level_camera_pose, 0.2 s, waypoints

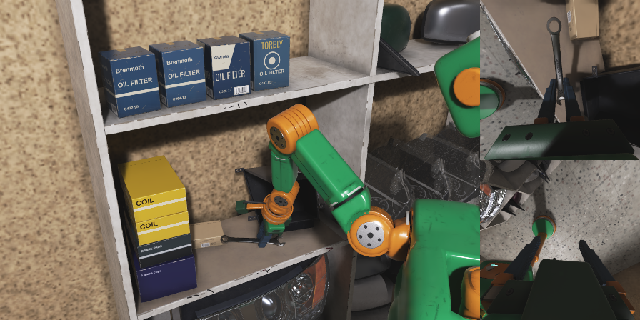R 705 374 741, 0 100 0, 95 0 -31, 80. L 35 680 933, -21 87 46, -8 -48 87, 13. Camera 743, -1 44 90, 100 3 0
R676594435500600500595500469080 L509670483479587546492452587013

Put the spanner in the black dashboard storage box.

L512667486477579557504442582000
